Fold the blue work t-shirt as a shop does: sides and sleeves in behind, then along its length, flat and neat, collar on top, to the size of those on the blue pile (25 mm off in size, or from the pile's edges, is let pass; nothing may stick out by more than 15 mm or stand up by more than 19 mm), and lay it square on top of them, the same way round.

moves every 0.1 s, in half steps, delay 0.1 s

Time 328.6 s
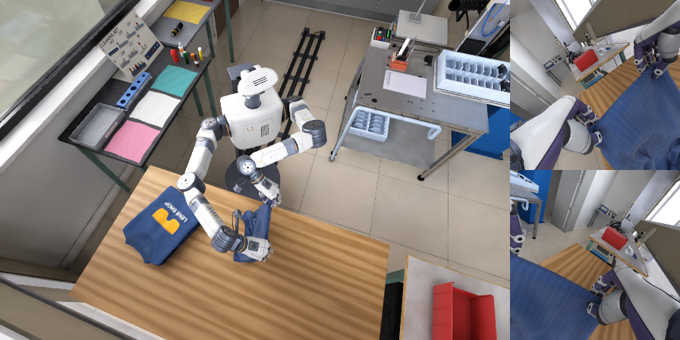C562 R508765307519598510596483477006t517536624i522558626m504558625r487553623l472554609e431750368 L515765353508598479413517547005t516460623i521441626m504441625r487445622l473444609e563720413

R500452500e500454500 L500454502e500454500
R500454498e500454500 L500454500e500454500
R500452498e500454500 L500454500e500454500
R500454500e498454500 L500454500e500454500
R500454500e498454500 L500454500e500454500
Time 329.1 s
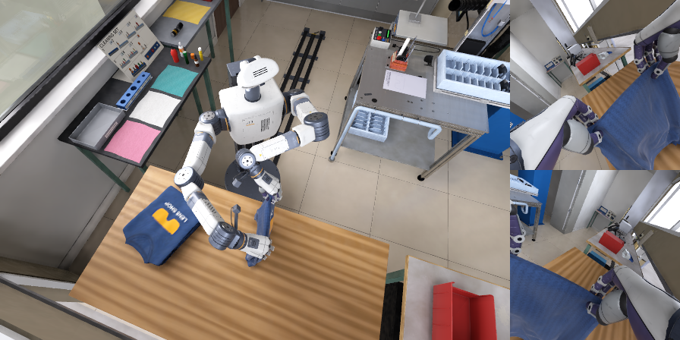C562 R508752307519598510596483477006t517536624i522558626m504558625r487553623l472554609e432738367 L515753353508598480413517547005t516460623i521441626m504441625r487445622l473444609e563708414

R500454500e498454500 L500454500e500454500
R500454500e498454500 L500454502e500454500
R500456500e498454500 L500454502e500454500
R498452500e498454500 L500452500e500454500
R500452500e500454500 L500454500e498454500
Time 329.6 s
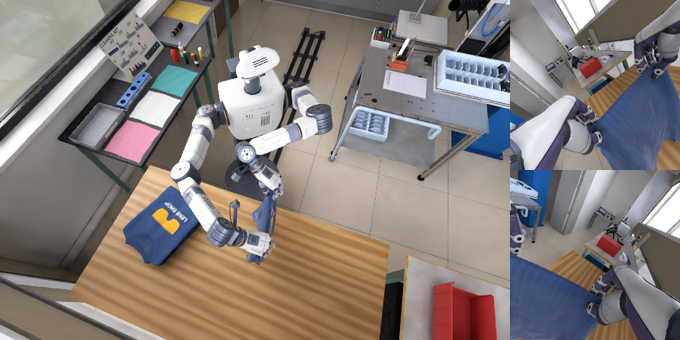C562 R508741307519598510596483477006t517536624i522558626m504558625r487553623l472554609e432726367 L516741353508598479413517547005t516460623i521441626m504441625r487445622l473444609e563696414

R500454500e500456500 L500454500e498454500
R500456500e500456500 L500456500e500456500
R500456500e498456500 L500456500e500456500
R500458500e498456500 L500458502e500456500
R500466500e496462501 L500466502e500460498
